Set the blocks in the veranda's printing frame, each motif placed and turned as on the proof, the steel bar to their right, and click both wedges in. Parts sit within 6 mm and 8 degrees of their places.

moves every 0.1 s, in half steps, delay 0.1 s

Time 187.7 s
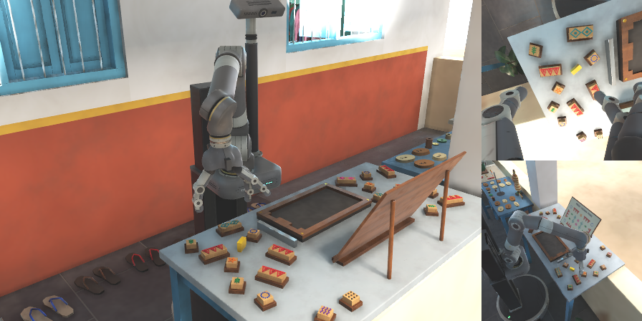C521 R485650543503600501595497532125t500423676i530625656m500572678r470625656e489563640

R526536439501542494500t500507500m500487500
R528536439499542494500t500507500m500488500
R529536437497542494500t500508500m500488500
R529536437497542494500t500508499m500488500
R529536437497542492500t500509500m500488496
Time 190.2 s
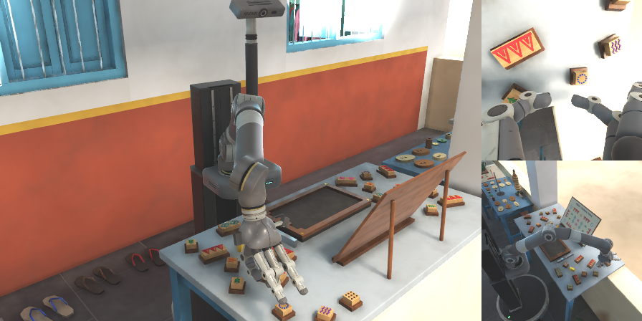C521 R511680487512597480551477417033t500470658i530623658m500527660r470623658e503596598

hold
R504500499500498500500
R509498493
R518498486500496500500
R522500483500494500500
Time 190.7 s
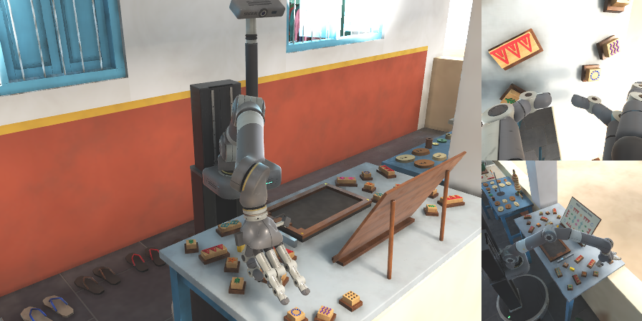C521 R512679485513597480552477418033t500471658i530623658m500527660r470623658e503597597

R518502486500496500500
R511500491500496500500
R506498497
hold
hold
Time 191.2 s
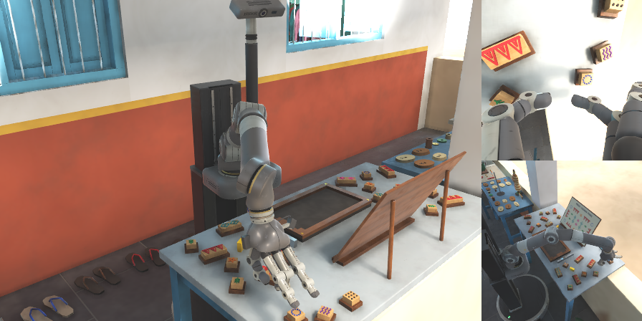C521 R516679483513597481555477420032t500471658i530623658m500527660r470623658e504602594

hold
R507492493498502502500
R516486486495502505500
R531490476492502511500
R543498465488502517500
R550502460487502518500
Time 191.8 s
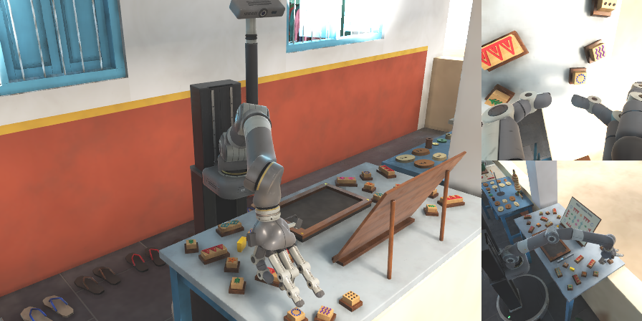C521 R519677480509597478555477420032t500471658i530623658m500527660r470623658e507604593

R545500462488502517500
R532506470490502513500
R521510481493500507500
R511508491496500503500
R503504496
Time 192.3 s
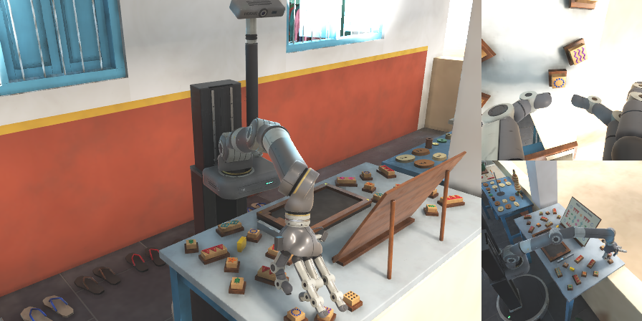C521 R529679471496595469557477421033t500471658i530623658m500527660r470623658e516616589

hold
hold
R500500500
hold
R500504500
R498522502
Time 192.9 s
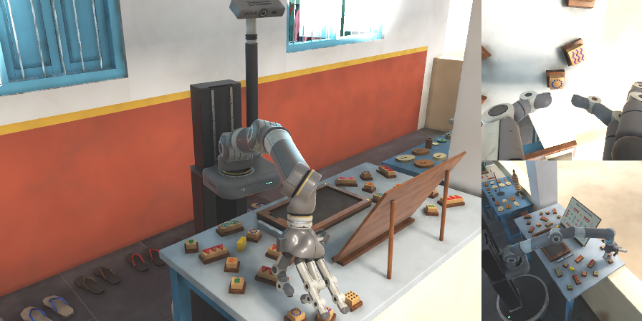C521 R530679470495595468557477421033t500471658i530623658m500527660r470623658e516616589

R498542502
R500542500
R500534500
R500524500
R500516500t500504500m500496500
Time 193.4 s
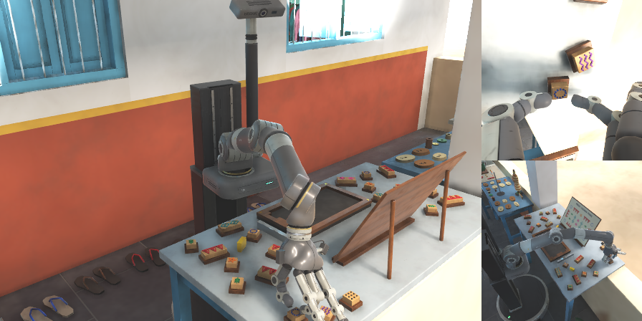C521 R529688470495595469557477421033t500471658i530623658m500527660r470623658e517616589

R500510500t500507500m500493500
Rt500502499i500500499m500497499r500500499
Rt500502500i500501499m500500501r500501498
Rt500500499m500497499r500501499
Rt500501499i500500499m500495499r500501499
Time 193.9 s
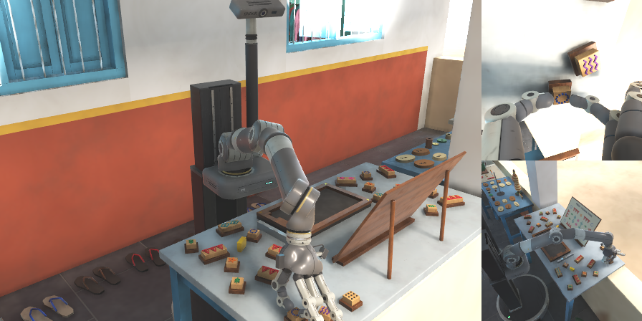C521 R529691470495595468557477421026t500474658i530621660m500523660r470621661e517617589

R500496500i500498501m500495498r500499500
R500484500t500503499i500497503r500498502
R500470502i500499501m500495498r500498501
R498452512t500504499i500499500m500494498r500499501
R497440522t500505498i500497502r500498501
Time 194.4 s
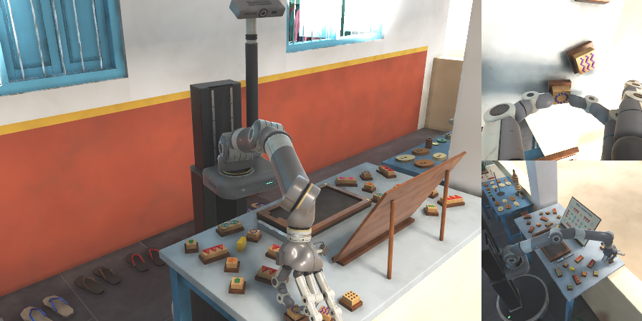C521 R529687470495595468557477421025t500474658i530617664m500522660r470615665e517616590

R494442542i500495503m500492497r500498501
R494458562500498500500t500504499i500492505m500494498r500497502
R494476576t500503499i500492505m500495498r500495503
R495492584i500492505m500494498r500494504e511420570
R495500594t500504498i500492505m500493497
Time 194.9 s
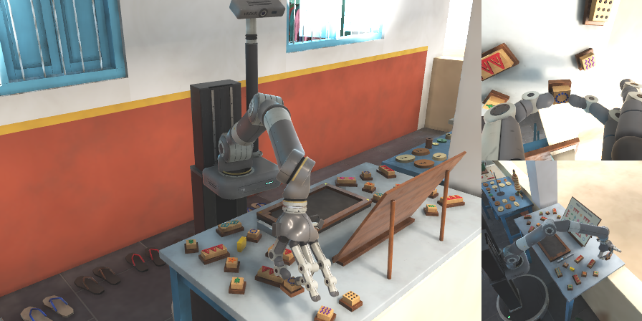C521 R528675484496594467558476422024t500474658i530608669m500522660r470611668e518595603

R498500607502498500500i500492504r500494503
R501498615t500505498i500494503m500491496r500495503
R506500620i500496502r500495502
R514502621504500503500t500506497i500496502m500490495r500495502
R518500621504498503500r500496502
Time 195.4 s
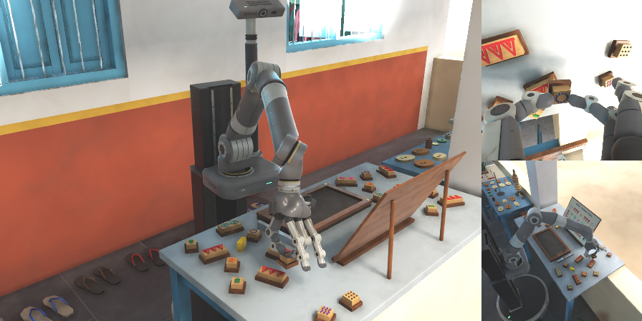C521 R528675513497594467559475423024t500474658i530599675m500522660r470602673e517573627

R522500620i500497501r500495502
R527500619
R535500618
R541500614502498502500
R548500611
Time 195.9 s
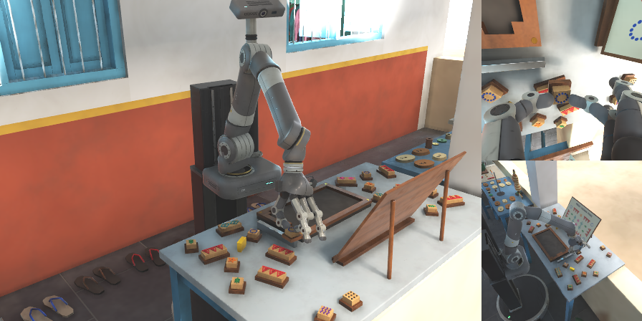C521 R535675547497594467560475424024t500474658i530595676m500522660r470595676e510562651

R552500608
R558500607504500501500
R565500604504498501500
R569500600
R574500597
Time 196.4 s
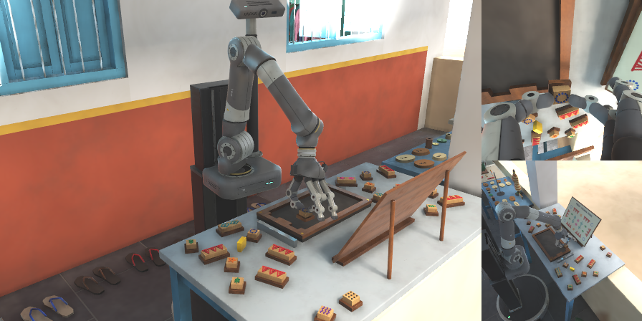C521 R551675577497595468561476425024t500474658i530595676m500522660r470595676e500558665

R578498593502498500500
R583500590
R587500586
R590500583500498500500
R591500577
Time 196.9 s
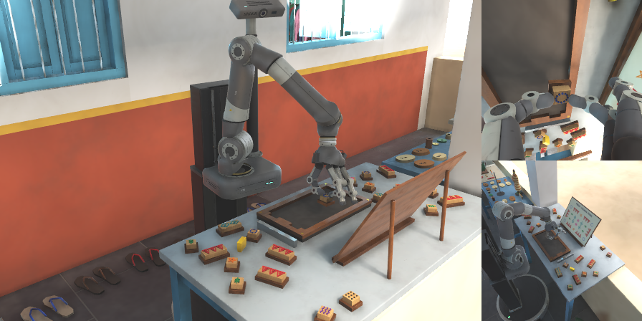C521 R573675603497595468562476425024t500474658i530595676m500522660r470595676e503558669

R587500570502498500500
R581502561
R568500547
R550504533500498498500t500505498m500491496r500499500
R531516522i500499500m500492496
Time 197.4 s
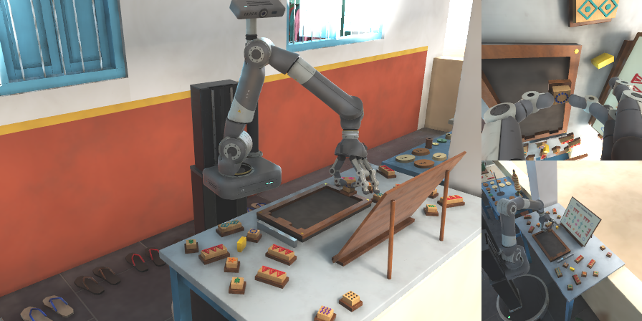C521 R596675621497595468563477426024t500474658i530595676m500522660r470595676e516560669

R518520513t500504499m500493497
R508514503t500503499i500503499m500495497r500503499
R502506500i500506497r500506498
R498502500i500508497r500508497
Ri500507497r500506497
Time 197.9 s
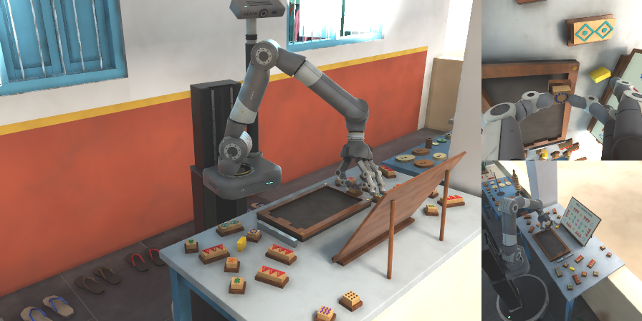C521 R601679625498595468563477426024t500474658i530597675m500522660r470597675e521562669

hold
Ri500502498r500503498
R500506498500496498500
R501522496501490496500
R499530496501488494500
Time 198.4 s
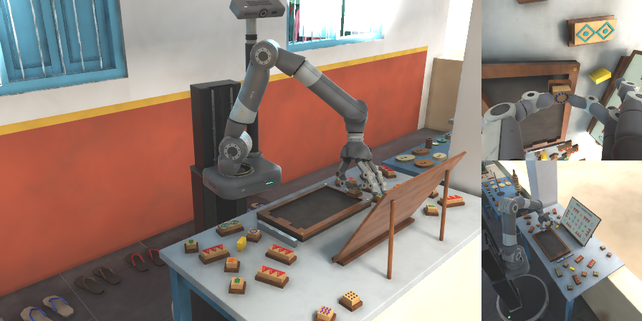C521 R601680624499595468565476428024t500474658i530603672m500522660r470604672e521562668

R498526498i500501500m500494498
R502518500i500499501m500493497r500499501
R504516501m500495498
R504512501i500499501e515504506
R502506500i500501500r500501500
